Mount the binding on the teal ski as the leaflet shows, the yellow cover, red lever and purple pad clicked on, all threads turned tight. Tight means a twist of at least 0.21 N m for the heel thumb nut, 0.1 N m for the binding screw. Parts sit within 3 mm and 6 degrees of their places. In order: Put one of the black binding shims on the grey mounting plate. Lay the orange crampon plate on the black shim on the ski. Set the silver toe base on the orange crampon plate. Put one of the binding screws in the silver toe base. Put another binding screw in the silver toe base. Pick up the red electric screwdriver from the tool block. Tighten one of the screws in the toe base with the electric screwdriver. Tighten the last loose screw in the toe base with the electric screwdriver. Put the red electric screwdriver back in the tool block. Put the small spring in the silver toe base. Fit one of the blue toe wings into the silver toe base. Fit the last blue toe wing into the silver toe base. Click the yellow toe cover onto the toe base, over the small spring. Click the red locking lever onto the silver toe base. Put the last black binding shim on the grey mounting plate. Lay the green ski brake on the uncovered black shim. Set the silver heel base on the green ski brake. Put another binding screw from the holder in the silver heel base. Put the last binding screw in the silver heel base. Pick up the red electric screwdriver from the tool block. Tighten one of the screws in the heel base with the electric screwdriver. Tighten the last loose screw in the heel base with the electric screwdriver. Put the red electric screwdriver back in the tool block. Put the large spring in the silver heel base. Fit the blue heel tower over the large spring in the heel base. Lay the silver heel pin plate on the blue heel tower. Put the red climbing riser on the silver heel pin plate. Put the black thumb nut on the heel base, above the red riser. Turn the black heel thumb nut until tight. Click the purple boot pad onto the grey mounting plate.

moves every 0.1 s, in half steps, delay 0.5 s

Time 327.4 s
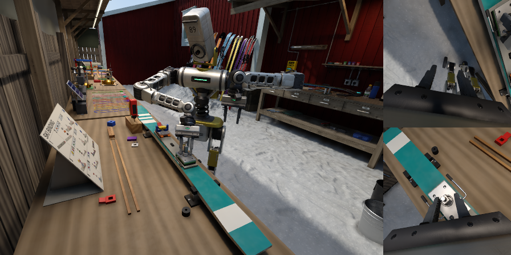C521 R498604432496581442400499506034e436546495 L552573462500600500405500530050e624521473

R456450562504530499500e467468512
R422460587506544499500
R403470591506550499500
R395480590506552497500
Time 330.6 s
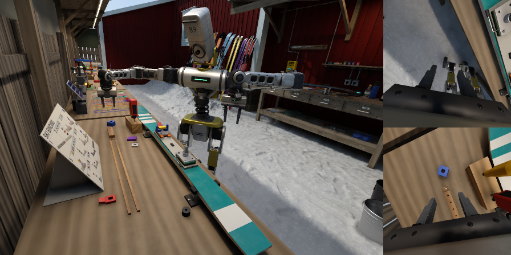C521 R365587555494597525597499526054e406533603 L552573462500600500405500530050e624521473

R518540512498516500500
R510520503498508500500
R504508499
hold
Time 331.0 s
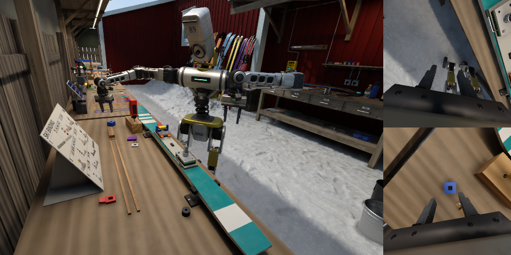C521 R356605573503597522599499487054e408535606 L552573462500600500405500530050e624521473

hold
hold
R498512496
R497526494500498500500
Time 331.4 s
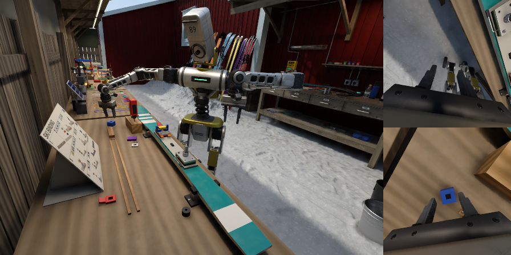C521 R359613575505598520597500476054e409535607 L552573462500600500405500530050e624521473

R498540496
R500548498e488508481
R500546500e488508481
R500534500e493506489
R500518500
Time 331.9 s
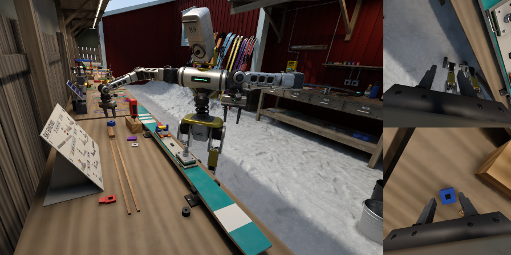C521 R358615575505598520597500477054e408535606 L552573462500600500405500530050e624521473

hold
hold
R500500500500500500460
R500500500500500500460
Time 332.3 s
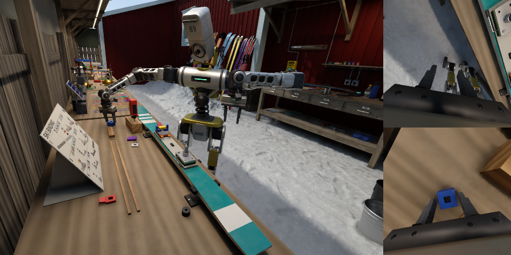C521 R358623574505598520597500477054e406536603 L552573462500600500405500530050e624520472

R500500500500500500460
R500500500500500500490
R500500500500500500490
R500500500500500500490
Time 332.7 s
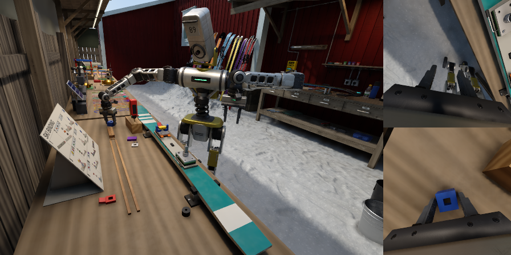C521 R358625574505598520597500478054e406537602 L552573462500600500405500530050e624521473

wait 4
R500492500
R500480500500498500500
R506454497500490500500
R511424489500482500500
R527402472500476500500e524492533
R543394458502470500500e519494526
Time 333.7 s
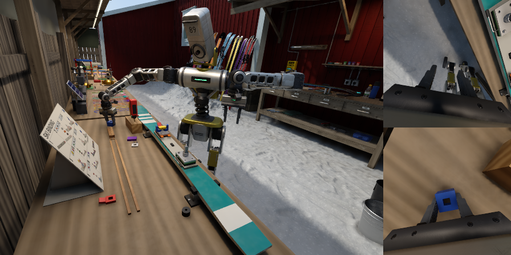C521 R358625574505598520597500478041e406537602 L552573462500600500405500530050e624521473

R557400442502466500500e514494518
R570410433502464500500e505494507
R579422423500462498500e493494491
R582432417500462498500e483500480
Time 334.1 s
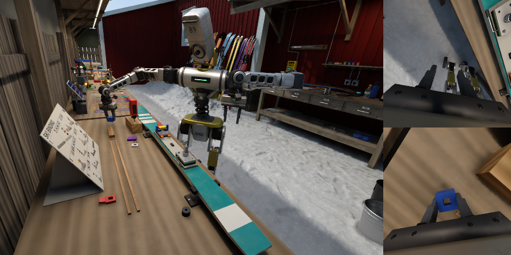C521 R360613573503598520599500486041e408535606 L552573462500600500405500530050e624521473

R586440412500460498500e474502467
R589448410500458498500
R591456410500458498500
R593462407500458498500
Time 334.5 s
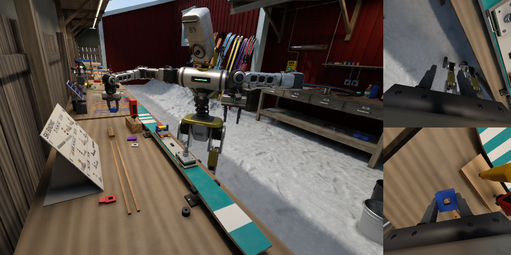C521 R373592560496598521599501512041e412534610 L552573462500600500405500530050e624521473

R593466407500458498500
R593468407500456498500
R595472405500456498500
R595476405500456500500
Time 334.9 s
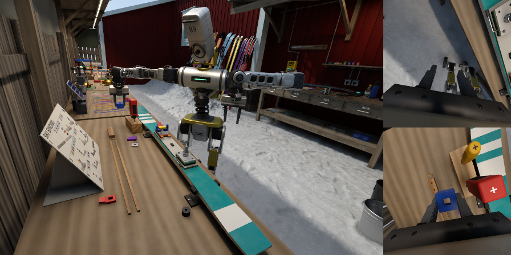C521 R393579539490598518590501544041e404533601 L552573462500600500405500530050e624521472

R595482405500456500500
R597484405500456498500e503474354
R596488403500456498500e520466356
R596490403500456498500e535448366
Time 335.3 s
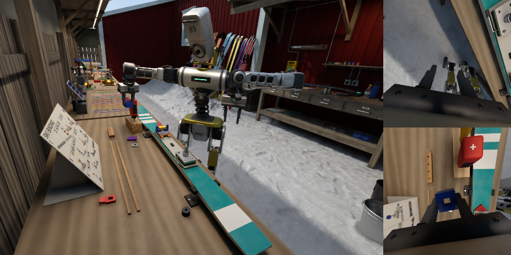C521 R410573522486598515574500567041e397530585 L552573462500600500405500530050e624521473

R596494403500458498500e550444375
R594494403498458500500e561458381
R594500403498458500500e568480388
R596504403500458498500e577490395
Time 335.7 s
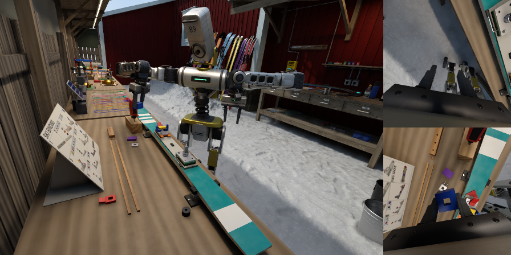C521 R430569501482598510549500587041e394526554 L552573462500600500405500530050e624521472

R596508401500460498500
R596510401498460498500
R596516403498462498500
R594522403498462500500
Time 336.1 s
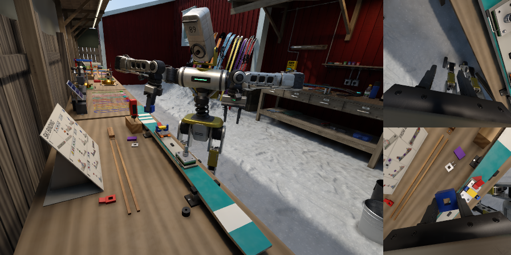C521 R453567478479598504515499599041e407515520 L552573462500600500405500530050e624521472

R593532405498464500500
R589540408498466498500
R575546422498472498500
R557546438498478500500
